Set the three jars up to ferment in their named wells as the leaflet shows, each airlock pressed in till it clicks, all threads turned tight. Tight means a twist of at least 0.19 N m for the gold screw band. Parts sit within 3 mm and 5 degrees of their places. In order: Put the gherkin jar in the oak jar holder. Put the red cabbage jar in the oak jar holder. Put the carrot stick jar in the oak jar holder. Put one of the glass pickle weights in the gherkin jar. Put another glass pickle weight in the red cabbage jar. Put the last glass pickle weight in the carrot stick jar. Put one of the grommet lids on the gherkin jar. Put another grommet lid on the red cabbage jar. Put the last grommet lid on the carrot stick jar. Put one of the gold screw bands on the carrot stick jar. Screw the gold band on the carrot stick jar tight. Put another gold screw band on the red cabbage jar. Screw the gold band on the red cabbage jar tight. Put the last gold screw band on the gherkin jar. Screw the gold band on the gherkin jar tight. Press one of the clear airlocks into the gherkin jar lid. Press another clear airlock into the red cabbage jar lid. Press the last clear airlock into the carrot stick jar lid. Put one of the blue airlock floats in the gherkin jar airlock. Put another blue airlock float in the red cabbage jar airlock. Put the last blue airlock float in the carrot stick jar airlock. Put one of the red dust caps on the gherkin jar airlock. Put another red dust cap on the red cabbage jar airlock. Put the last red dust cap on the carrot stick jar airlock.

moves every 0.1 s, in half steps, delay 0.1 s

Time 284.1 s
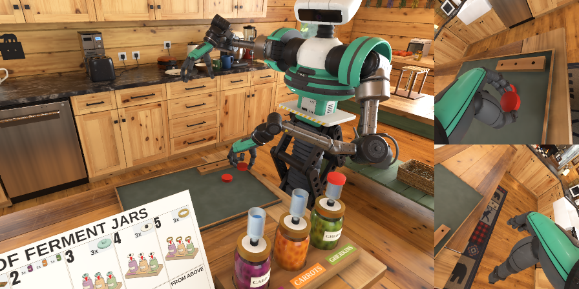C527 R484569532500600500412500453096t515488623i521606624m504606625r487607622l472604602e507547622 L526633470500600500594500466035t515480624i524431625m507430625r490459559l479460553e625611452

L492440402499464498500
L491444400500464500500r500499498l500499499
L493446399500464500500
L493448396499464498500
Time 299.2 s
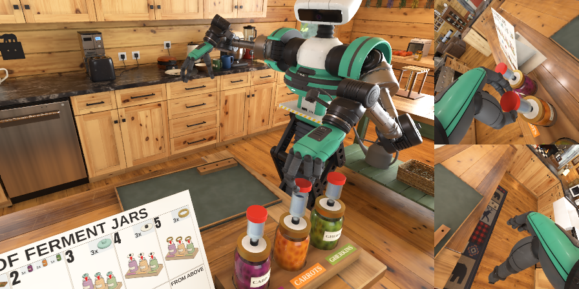C527 R484569532500600500412500453096t515488623i521606624m504606625r487607622l472604602e507547622 L549590378498599490587507549035t514480624i524430625m506430625r490458556l478459551e630587430

hold
hold
L496504495
L496506495
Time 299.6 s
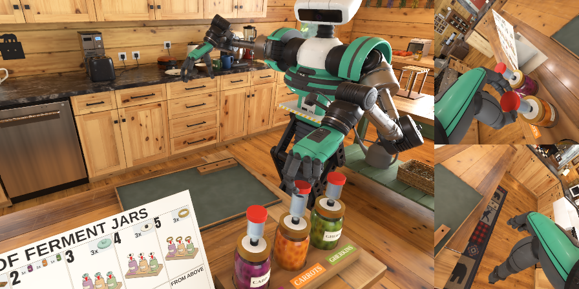C527 R484569532500600500412500453096t515488623i521606624m504606625r487607622l472604602e507547622 L549590378498599488587508549035t514480624i524430625m506430625r490458556l478459551e630587431

L497510492
L496516491
L495516489
L495512489
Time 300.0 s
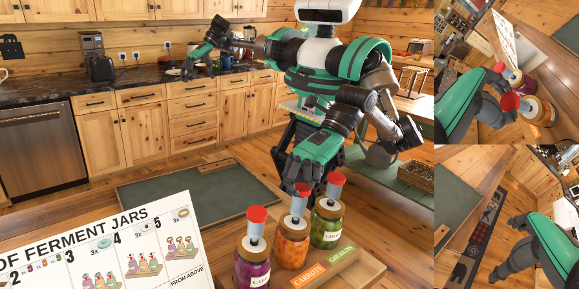C527 R484569532500600500412500453096t515488623i521606624m504606625r487607622l472604602e507547622 L550592377498599489587508549035t514480624i524430625m506430625r490458556l478459551e630587431

L495510489
L494514492503498500500
hold
L496506495503500500500
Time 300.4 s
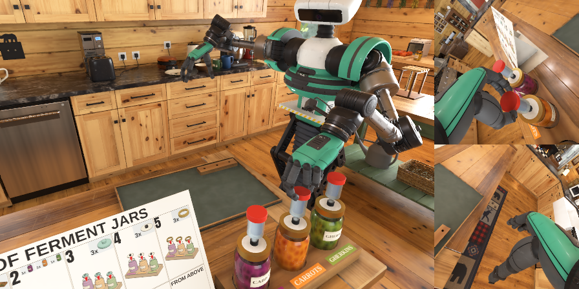C527 R484569532500600500412500453096t515488623i521606624m504606625r487607622l472604602e507547622 L549594377498599490587507549035t514480624i524430625m506430625r490458556l478459551e630588431

hold
hold
hold
hold
L495508494509500498500
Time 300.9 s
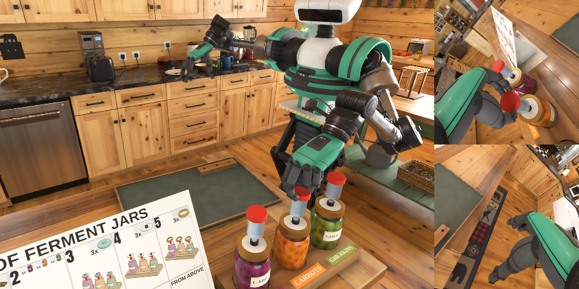C527 R484569532500600500412500453096t515488623i521606624m504606625r487607622l472604602e507547622 L549594377497599490587507549035t514480624i524430625m506430625r490458556l478459551e630588431

L494510492516500495500
L492512493516500495500
L494510495510500497500
hold
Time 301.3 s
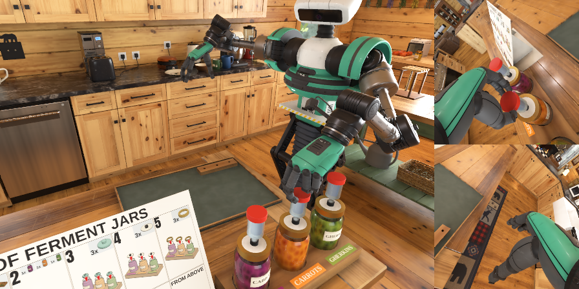C527 R484569532500600500412500453096t515488623i521606624m504606625r487607622l472604602e507547622 L549595377500600499587501549035t514480624i524431625m506430625r490458556l478459551e627586430

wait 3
L494508495t501487498i499507499m501506499r500499499
L494506495t500495500i500502500m500502500r500499500
Lt500501500i500499500m500499500r500501500
Lt500501500r500501500
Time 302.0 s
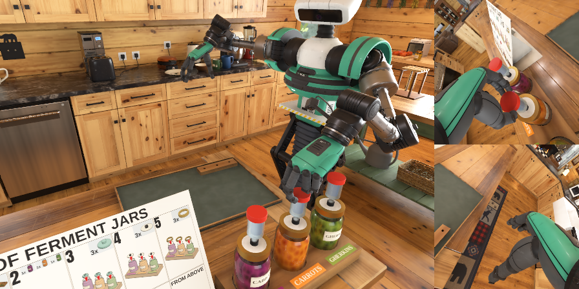C527 R484569532500600500412500453096t515488623i521606624m504606625r487607622l472604602e507547622 L549594377500600500587500549037t514482624i524430625m506430625r490457556l478459551e626586430

Lt500501500i500498500m500498500
L496502495t500501500i500497500m500498500
L496484495t501505500i500493500m500493500r500500502l500501501
L499464498500504500500t501510500i500488500m500488500r500501504l501502503
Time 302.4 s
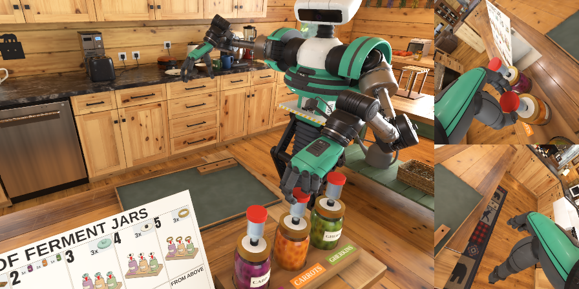C527 R484569532500600500412500453096t515488623i521606624m504606625r487607622l472604602e507547622 L549595377500600500587500549041t513483624i524427625m506427625r490458556l478459551e626585430

L508448514500514500500t501514500i500484500m500484500l501502505
L522440533501524502500t501516500i500483500m500483500r500501506
L539438553503526500500t501514500i499486500m500485500
L549442566502526499500t500508500i499491500r500500504l500500502
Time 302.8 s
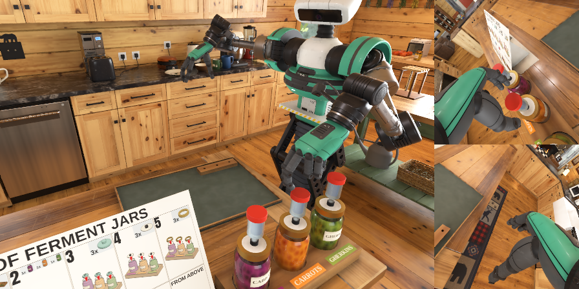C527 R484569532500600500412500453096t515488623i521606624m504606625r487607622l472604602e507547622 L552585380500600499591501541073t515498625i524410626m506410625r490460561l479461556e627583429

L549450566502520499500i500496500r500500502
L541460559502514499500r500500502l500500502
L530472545502510499500e552500504
L520484530l501500502e554492503
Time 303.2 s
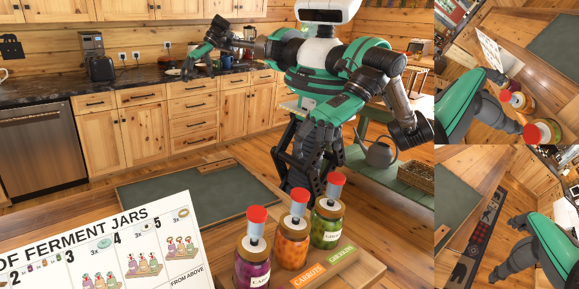C527 R484569532500600500412500453096t515488623i521606624m504606625r487607622l472604602e507547622 L562574394500600499596501528090t515506625i524401625m506401625r490460565l478461558e636582428

L507492512e541492502
L498498501
hold
hold
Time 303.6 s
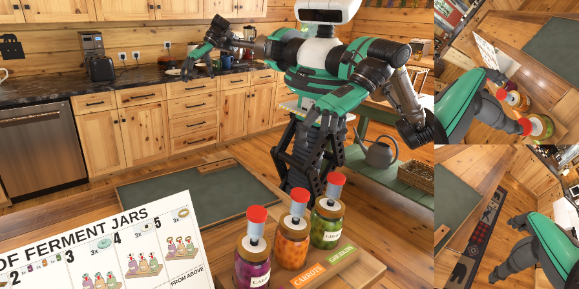C527 R484569532500600500412500453096t515488623i521606624m504606625r487607622l472604602e507547622 L565572399500600499597500525090t515506625i524401625m506401625r490460566l479461560e640581428

hold
hold
hold
hold
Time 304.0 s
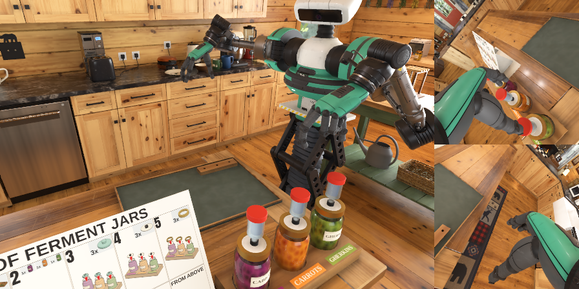C527 R484569532500600500412500453096t515488623i521606624m504606625r487607622l472604602e507547622 L565572398500600500597500525090t515506625i524401625m506401625r490460566l479461560e640581428

hold
hold
hold
hold
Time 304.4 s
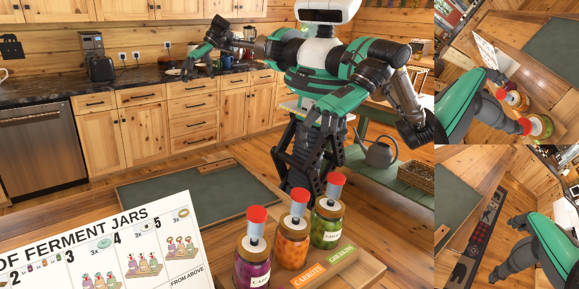C527 R484569532500600500412500453096t515488623i521606624m504606625r487607622l472604602e507547622 L565572398500600500597500525090t515506625i524401625m506401625r490460566l479461560e640581428

done
